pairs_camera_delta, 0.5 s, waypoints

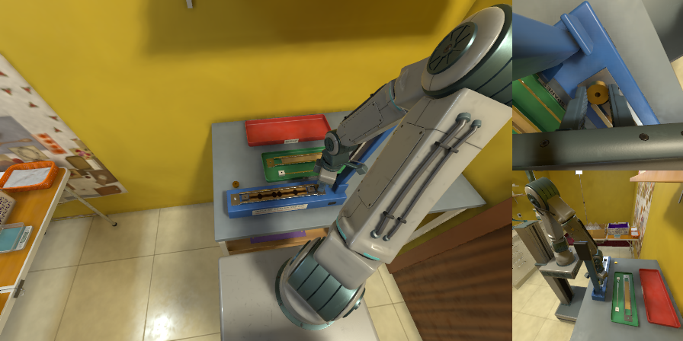R 233 51 784, 1 59 81, -35 76 -55, 25. Base. Head -8 54. Camera 760, 0 -59 -81

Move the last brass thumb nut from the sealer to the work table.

position x=-17 y=-8 z=-11 rotation rx=+0.0 ry=+0.1 rz=+0.2 grip=-14 | base forward=+0 left=+0 turn_left=+0.0
